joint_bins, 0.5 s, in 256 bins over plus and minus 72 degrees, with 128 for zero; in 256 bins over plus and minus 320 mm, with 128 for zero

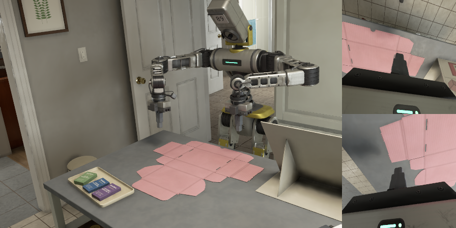R joints 91 23 -96 70 89 -79 48, 565 -116 995, 11 3 -99, 0 100 3, 0. L joints 89 56 -92 110 89 -88 55, 415 233 999, -1 0 -100, 0 100 0, 0. Torso joints 469. Base. Camera 1630 1032 1561, -67 -67 -31, -68 72 -9

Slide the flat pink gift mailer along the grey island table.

117 111 127 97 122 143 116 0 119 140 121 114 122 142 103 3 128 128 128 128
